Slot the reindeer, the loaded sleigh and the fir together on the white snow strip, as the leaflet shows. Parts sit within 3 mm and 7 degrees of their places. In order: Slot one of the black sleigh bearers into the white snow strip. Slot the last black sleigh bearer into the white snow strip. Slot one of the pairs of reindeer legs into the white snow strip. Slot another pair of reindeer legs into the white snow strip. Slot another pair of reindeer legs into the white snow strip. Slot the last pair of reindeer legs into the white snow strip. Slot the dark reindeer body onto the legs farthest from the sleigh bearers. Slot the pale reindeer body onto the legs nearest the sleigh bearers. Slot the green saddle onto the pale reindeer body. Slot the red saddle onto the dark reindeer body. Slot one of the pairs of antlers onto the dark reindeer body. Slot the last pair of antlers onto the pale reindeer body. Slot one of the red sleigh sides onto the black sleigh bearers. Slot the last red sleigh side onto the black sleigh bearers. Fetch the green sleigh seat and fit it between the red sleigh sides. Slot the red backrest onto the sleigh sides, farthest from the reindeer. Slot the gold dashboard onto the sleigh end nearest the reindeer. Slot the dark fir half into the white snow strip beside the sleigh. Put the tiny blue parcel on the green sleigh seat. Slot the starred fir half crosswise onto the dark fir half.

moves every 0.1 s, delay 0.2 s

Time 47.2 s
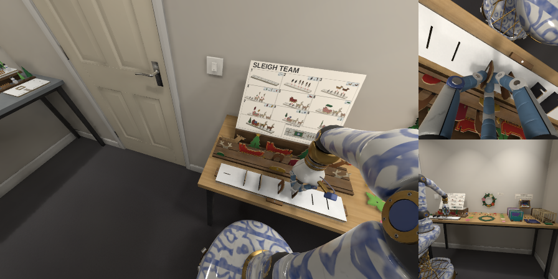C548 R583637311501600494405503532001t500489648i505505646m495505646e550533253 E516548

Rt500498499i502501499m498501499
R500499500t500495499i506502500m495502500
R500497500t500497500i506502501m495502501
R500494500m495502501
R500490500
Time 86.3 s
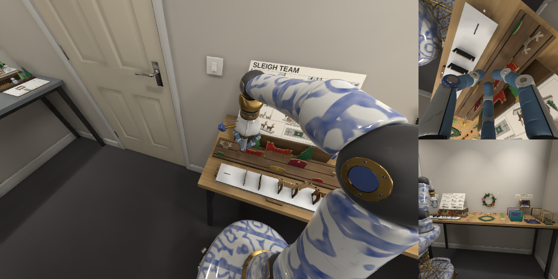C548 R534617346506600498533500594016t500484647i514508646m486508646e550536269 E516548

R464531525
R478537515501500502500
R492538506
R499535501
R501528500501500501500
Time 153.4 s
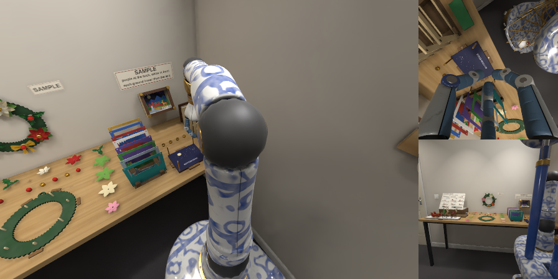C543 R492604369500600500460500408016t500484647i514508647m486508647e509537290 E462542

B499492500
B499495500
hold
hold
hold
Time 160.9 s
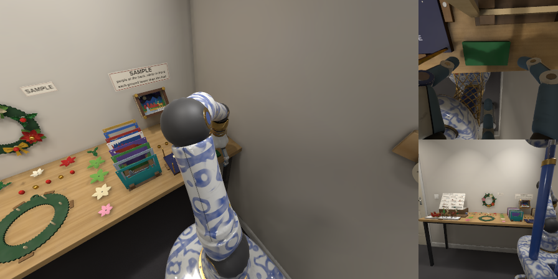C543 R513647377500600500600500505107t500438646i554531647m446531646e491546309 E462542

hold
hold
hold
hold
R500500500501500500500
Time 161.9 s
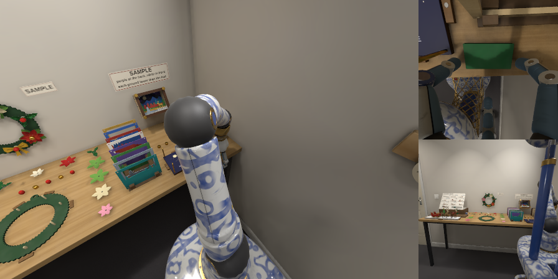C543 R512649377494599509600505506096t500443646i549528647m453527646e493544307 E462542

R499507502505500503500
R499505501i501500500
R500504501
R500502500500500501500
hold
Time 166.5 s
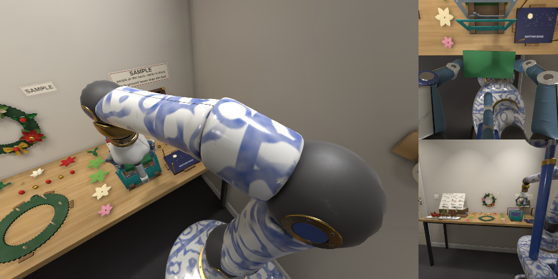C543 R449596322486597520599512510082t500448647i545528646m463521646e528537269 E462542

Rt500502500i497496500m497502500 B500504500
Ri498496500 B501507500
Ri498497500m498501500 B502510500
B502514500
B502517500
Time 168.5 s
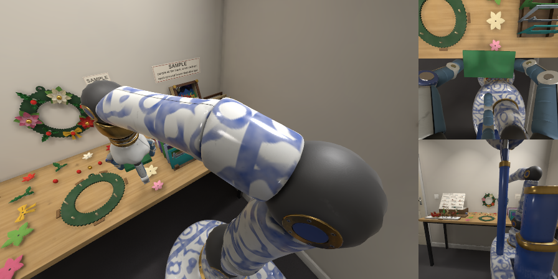C543 R449596322486597520599512510084t500448647i546528647m461522646e530537270 E462542

B507556500
Rm499501500 B507557500
Ri498497500m499501500 B507559500
Rt500502500 B507560500
B507561500
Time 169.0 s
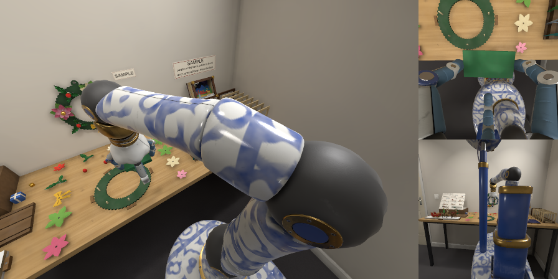C543 R449596322486597519599512510085t500447647i546528647m461522646e531537271 E462542

Rt500503500i497496500 B507562500
Rt500504500i496495500m501499500 B508563500
Rt500505500i495495500m502499500 B508564500
B508563500
Rt500504500i496495500 B507563500
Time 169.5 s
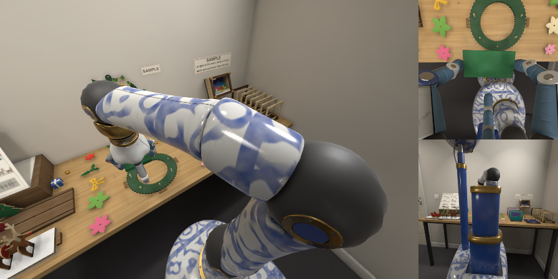C543 R449596322486597520599512510085t500447647i546528647m461523646e531537271 E462542

Ri497496500m499500500 B507564500
Rt500503499 B508564499
Rm498501500 B508564499
Rt500502500 B508563500
Ri498497500 B507564500
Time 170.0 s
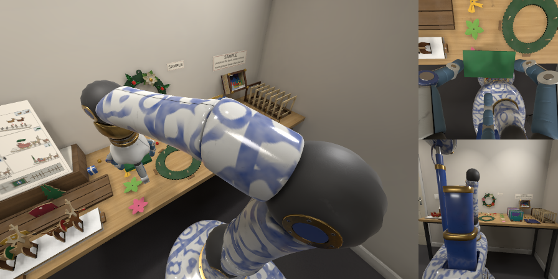C542 R449596322486597520599512510084t500448647i546528647m461522646e531537271 E462542

B507562500
B507562500
Rt500505500i496495500m502499500 B507561500
Ri495495500m503499500 B507561500
Ri495494500 B507559500
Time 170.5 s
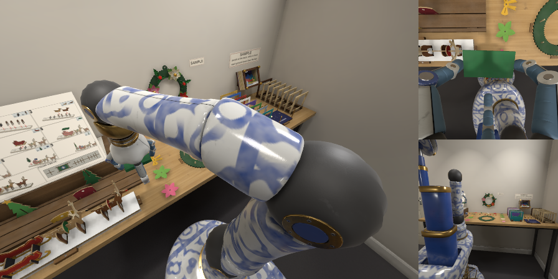C543 R449596322486597520599512510085t500447647i546528647m460523646e531537271 E462542

Ri496495500m501500500 B507557500
Rt500503500i497495500m499500500 B507556500
Ri497496500 B507554500
Rm498501500 B506552500
Ri498497500 B506550500
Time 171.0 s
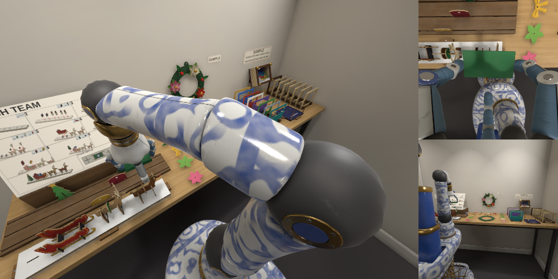C542 R449596322486597520599512510084t500448647i546528647m462522646e531537271 E462542

Rt500502500 B505548500
Rm499501500 B505546500
Rt500503500i497496500 B505543499
Rt500504500i496495500m501499500 B505541499
Rt500505500i495494500m502498500 B505539500
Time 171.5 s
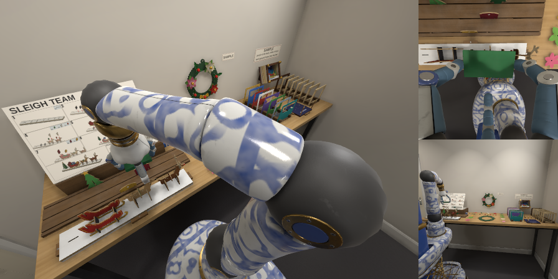C542 R449596322486597520599512510085t500447647i546528647m461523646e530537270 E462542

Rm503498500 B505537500
Rm502499500 B504534500
Rt500504499i496495500m500501500 B503531500
Rt500503499i497496500m499501500 B503528500
Rm498501500 B503525500
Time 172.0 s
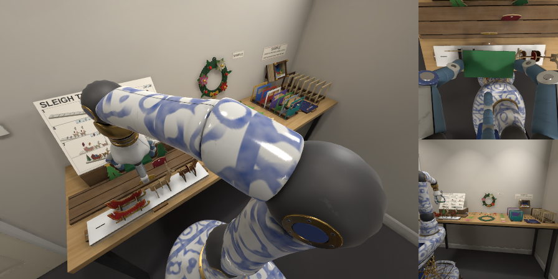C543 R449596322486597520599512510083t500448647i546528647m463521646e530537270 E462542

Rm498501500 B503522500
R501499500t500503500i498497500 B502519500
Rt500502500 B502516500
B502513500
R500500500m499501500 B501510500
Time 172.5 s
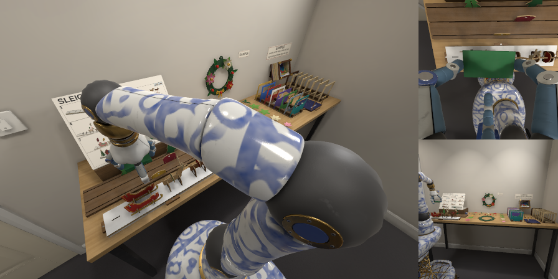C543 R449596322486597520599512510085t500447646i546528647m461523646e529537269 E462542

B501507500
hold
hold
Rt500503500
Ri497496500m500499500
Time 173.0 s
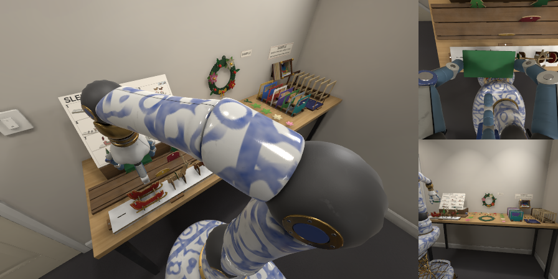C543 R449596322486597520599512510086t500447646i546528647m460523646e528537269 E462542

hold
hold
B501500500
B507497500
B516492500
Ri498497500 B521488500
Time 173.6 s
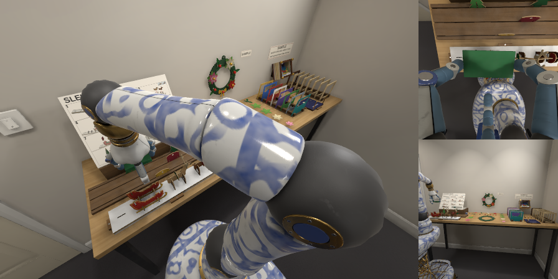C542 R449596322486597520599512510086t500447646i546528647m460523646e528537269 E462542

B519490500
hold
hold
hold
hold
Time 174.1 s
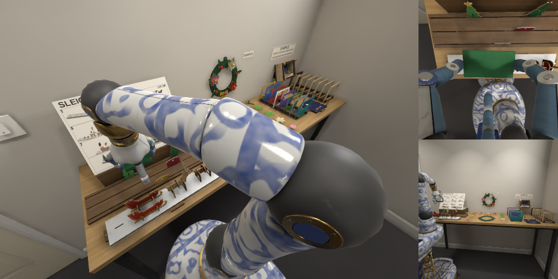C543 R449596322486597519599512510086t500447646i546528647m460523646e528537269 E462542

hold
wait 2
R500500500
R500502497
R499505494
R499514489
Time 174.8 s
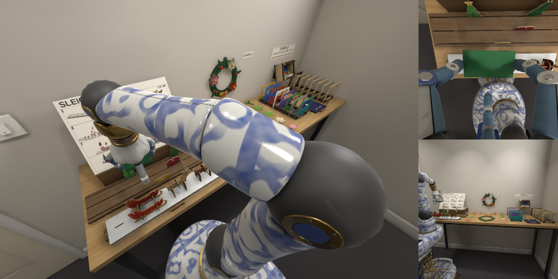C543 R449596322486597520599512510086t500447646i546528647m460523646e528537269 E462542

R498524485500499500500
R498535481
R497542479500498500500
R498543480
R499540484500498501500
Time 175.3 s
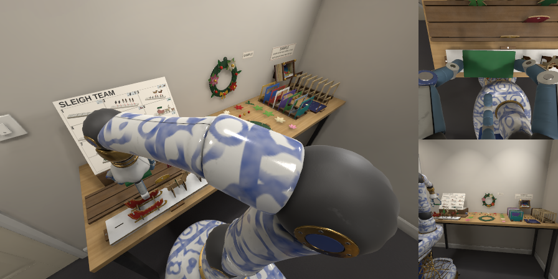C543 R448608315486597520599512511086t500447646i546528647m460523646e530537268 E462542

R499533490500499501500
R500527494
R500519498
R500512500
R500506500
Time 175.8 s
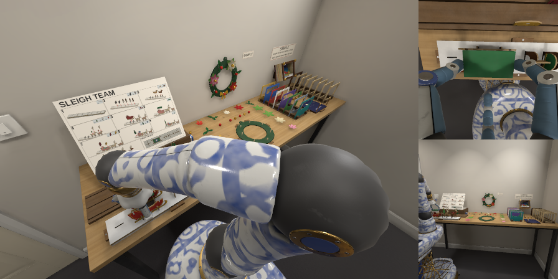C543 R448627309485597520598512513086t500447646i546528647m460523646e528537268 E462542

hold
hold
R500499500
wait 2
R500502500506498499500
R501504499511497498500
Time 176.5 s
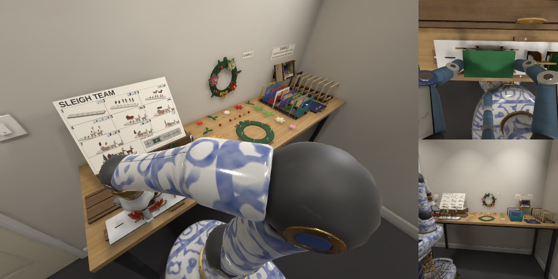C543 R448629309485597520598512513086t500447646i546528647m460523646e526536268 E462542

R501504498509498498500
R500502500504499499500
R500503501
R500504500
R500505500
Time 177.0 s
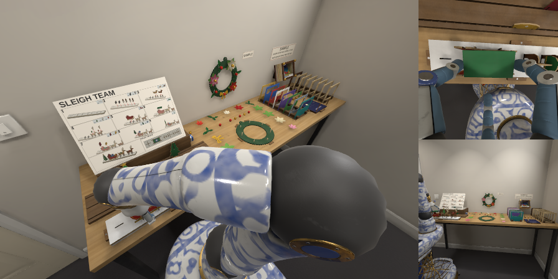C543 R448630309487595530598508517086t500447646i546528647m460523646e526537267 E462542

R500506500
R500507500
R500508500
R500508500
R500507500
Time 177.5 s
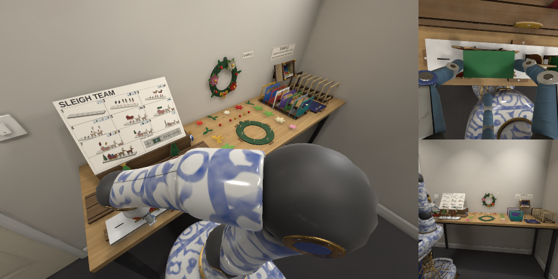C543 R448633309487595530598508517086t500447646i546528647m460523646e525536268 E462542

R500507500
R500507500
R500508500
R500509500
R500509500
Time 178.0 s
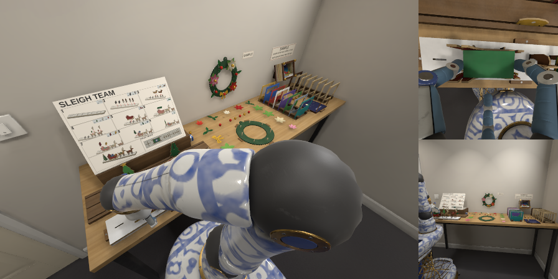C543 R448637309487595530598508517086t500447646i546528647m460523646e522536268 E462542

R500508500
R500506500
R500504500
hold
hold
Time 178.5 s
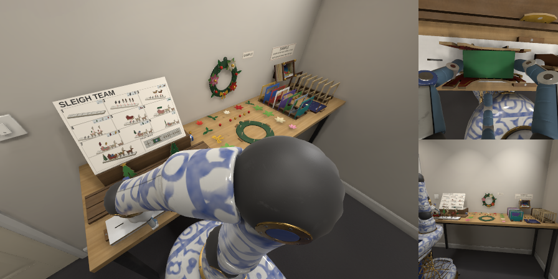C543 R448641309487594530598508517086t500447646i546528647m460523646e520536270 E462542

hold
R502500501
R502501502
hold
hold
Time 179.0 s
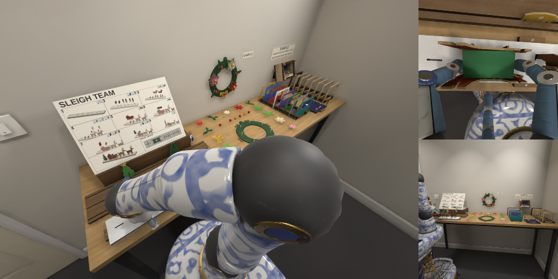C543 R448642309486594530598509517086t500447646i546528647m460523646e520536270 E462542

R501500500
hold
Rt500502500
R500501501t500501500i499499500
Rt500499500i500501500
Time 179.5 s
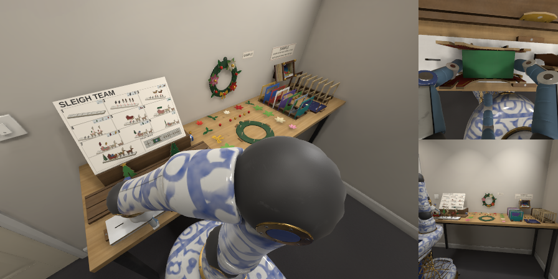C543 R448642309486594530598509517086t500447646i546528647m460523646e520536269 E462542

R500501500t500499500i501501500m499501500
R500500500t500498500i502501500m498501500
Rt500498500i503501500m497502500
Rt500495500i506503500m493504500
R500499500i505502500m490506500
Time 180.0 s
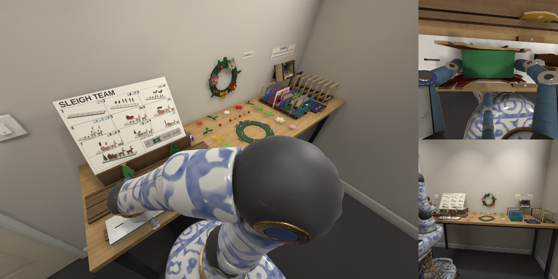C543 R448642309487595530598508517089t500445646i548529647m459523646e520536270 E462542

R500497500i502501500
R500494500i500499500
R500489500
R500481500
R500474500e517502497
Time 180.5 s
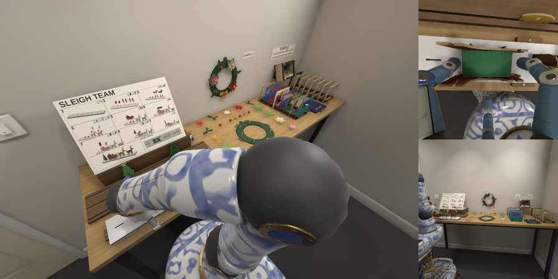C543 R448640309487595530598508517102t500441646i552530647m449529646e520536269 E462542

R500474500
R500480500
R500489500
hold
hold
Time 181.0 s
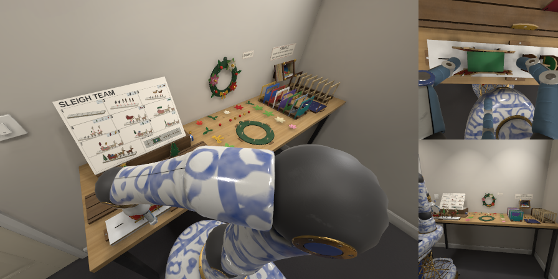C543 R448629309486594530598509517103t500441646i552530647m449529646e527537268 E462542

hold
R500497502500498500500t500507500i496497500m506497500
R501493506500495499500t500513500i491495500m510494500
R502491513500490498500t500512500i490494500m511494500
R503491520499486497500i490494500m511494500
R504492525499481497500t500503500i490494500m511494500
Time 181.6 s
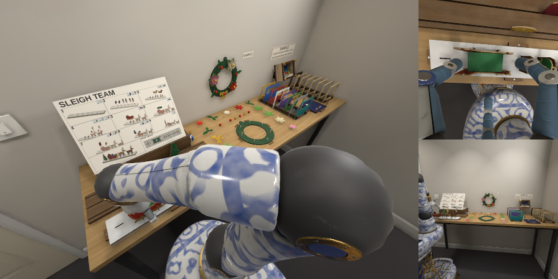C543 R448628310486595529598508521092t500447646i548528647m453527646e528537267 E462542

R505494528500477496500t500507500i490494500m510494500
R505496529500475495500t500511500i489494500m510494500
R504497529500475495500t500512500i489494500m510494500
R504498528500474495500t500512500i489494500m510494500
R505499526500474495500t500512500i489494500m510494500
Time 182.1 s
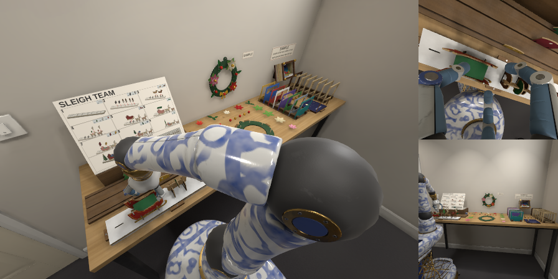C543 R450624322483596522585503553061t500459646i533519647m469518646e528537271 E462542

R504500525500473495500t500512500i489494500m510494500
R504500525500473495500t500512500i490494500m509495500
R504501525500474495500t500507500i495497500m505498500
R504501525500474494500t500505500i496498499m503498500
R504502525500473495500t500502499i496497498m504498498
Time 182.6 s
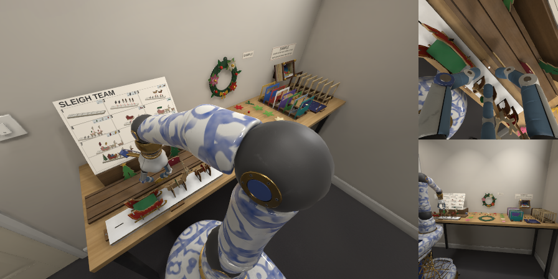C543 R453624336483598513551497586025t500478647i518510647m483510647e520536276 E462542

R504502525500473495500t500508497i489493495m511494495
R504503525500474495500t500501499i498499499m502499499
R504504525500474495500t500505498i494497497m506497497
R504506527500473495500t500498502i505503503m495503503
R504507527500474495500
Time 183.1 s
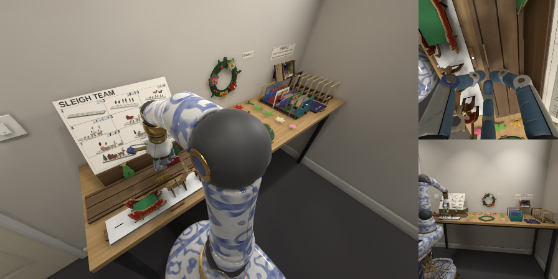C543 R455625349488599505506495600006t500486645i509505644m492505644e507536283 E462542

R504509527500474495500
R504511527500475495500e471510519
R504516524500478495500
R503520520500481496500m499500500
R502521512500487498500
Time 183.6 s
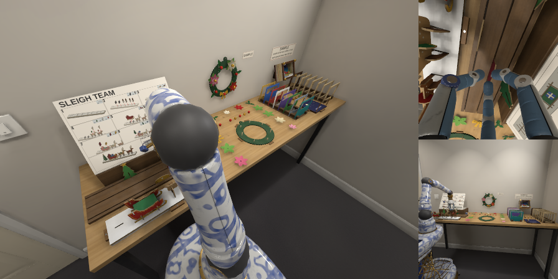C543 R457629363495600500459498591015t500484647i513508647m487508647e492540292 E462542

R501520505501493499500
R500515500
R500510500
R500505500
hold
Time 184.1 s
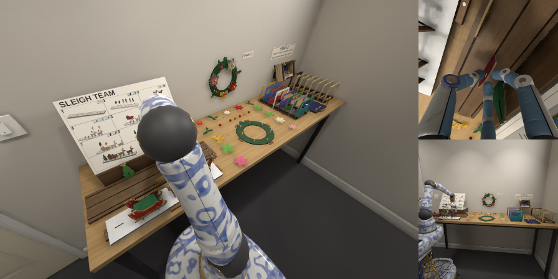C543 R458639368500600500442500581015t500484647i514508647m486508647e485544298 E462542

hold
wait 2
R501501501t500505500i495497500m504498500
hold
R501501501t500505500i495497500m505497500
Rt500505500i494497500m505497500
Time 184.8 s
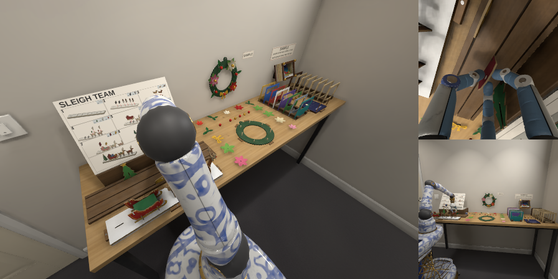C543 R458640369500600500442500581014t500485647i513507647m487508647e484544299 E462542

Rt500501500i499499500m505497500
Rt500500499i499499499m505497499
Rt500504498i495497497m503498498
R500499500t500508496i491494495m506496496
R500495500t500511495i488492493m510494493
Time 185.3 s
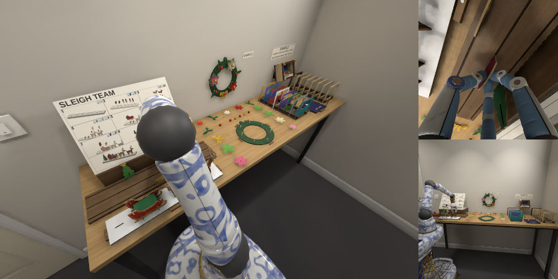C543 R459641369500600500442500581005t500488647i509505648m492505648e484544299 E462542

R500490499t500511495i488492493m511493492
R499483497500498500500
R497477493500495500500m510493493
R493476482499488500500
R489479472499482499500
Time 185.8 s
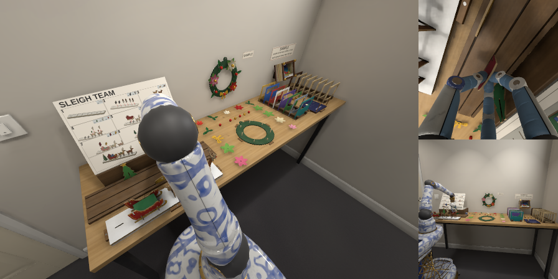C543 R458637368500600500441499581001t500490647i506505647m494505646e486543298 E462542

R486482466500477499500
R486483465500475499500
R487485466499474499500
R487487467499473499500
R487489468499472499500
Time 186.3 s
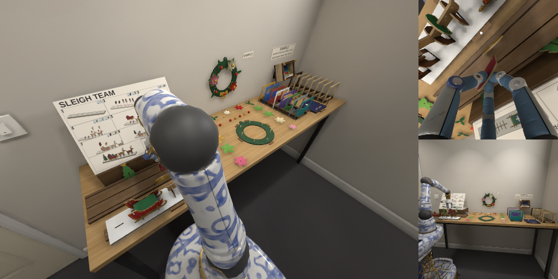C543 R453626355501600501418500557001t500490647i506505647m494505646e494539289 E462542

R488489468499473499500
R488490468499473499500
R487490468499473499500
R486491468499473499500
R486491467499473499500
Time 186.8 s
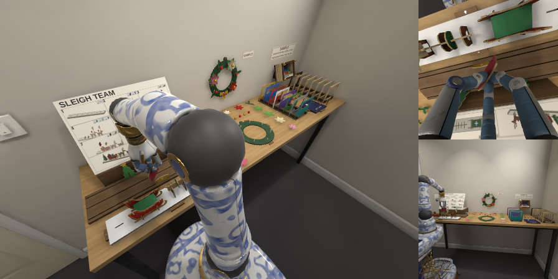C543 R446620337502600501401502511001t500490647i506505647m494505646e502536283 E462542

R487492466499474500500
R487493465499475500500
R487494466499477499500
R487496469499481499500
R489501474499486500500
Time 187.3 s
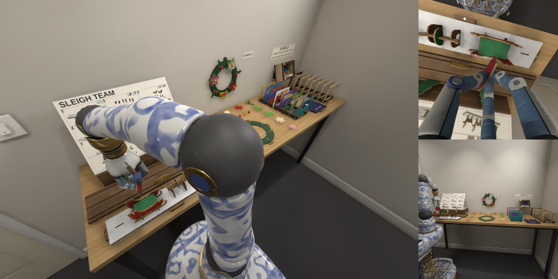C543 R439616320503600501407503464001t500490647i506505647m494505646e506536279 E462542

R492505480500490500500
R496506489500494500500
R498506496
R500505500
R500502500
